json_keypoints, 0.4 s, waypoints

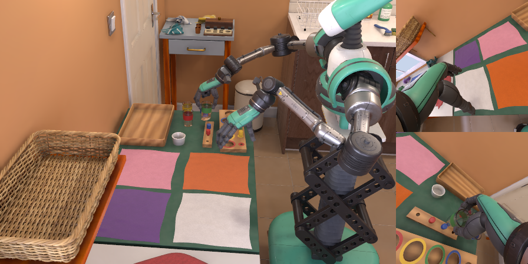R 562 -154 917, 1 0 -100, 100 0 1, 41, tips 15 18 124, 24 73 125, 6 75 125, -11 43 56, -22 42 51. L 426 305 1034, 0 0 -100, -95 -30 0, 96, tips 15 12 123, 21 -106 124, 4 -106 125, -13 -107 122, -28 -104 102. Base. Camera 437 1499 1782, 8 -85 -52, -99 -10 1
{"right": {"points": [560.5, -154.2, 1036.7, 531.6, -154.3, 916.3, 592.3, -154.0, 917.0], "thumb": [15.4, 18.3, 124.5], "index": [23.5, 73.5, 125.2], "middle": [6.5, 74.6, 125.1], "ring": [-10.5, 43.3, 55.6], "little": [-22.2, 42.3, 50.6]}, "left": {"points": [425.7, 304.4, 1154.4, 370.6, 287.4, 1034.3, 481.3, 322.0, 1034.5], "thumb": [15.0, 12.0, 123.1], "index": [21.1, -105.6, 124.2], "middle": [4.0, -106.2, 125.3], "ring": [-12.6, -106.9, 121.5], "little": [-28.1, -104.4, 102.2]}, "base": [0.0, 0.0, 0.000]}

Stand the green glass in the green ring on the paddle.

{"right": {"points": [476.3, -167.8, 1029.8, 454.0, -167.9, 909.7, 499.8, -167.6, 910.0], "thumb": [16.7, 35.6, 121.3], "index": [22.5, 65.2, 124.2], "middle": [6.3, 65.4, 122.3], "ring": [-10.3, 42.7, 55.7], "little": [-21.6, 41.9, 51.0]}, "left": {"points": [425.4, 304.3, 1154.6, 370.4, 287.4, 1034.4, 481.1, 322.0, 1034.8]}, "base": [0.0, -0.1, 0.000]}
